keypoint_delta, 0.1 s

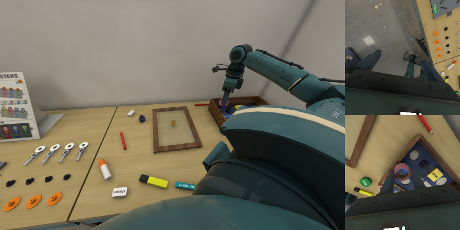R 260 308 489, 0 100 1, 50 -1 86, 42. L -594 148 -121, 0 100 0, 54 0 84, 110. Base. Head -45 39. Camera 435, 0 64 77, 100 0 0

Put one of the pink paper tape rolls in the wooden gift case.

R552525466490500513510500483 L500500500500500500500500500 B500500500
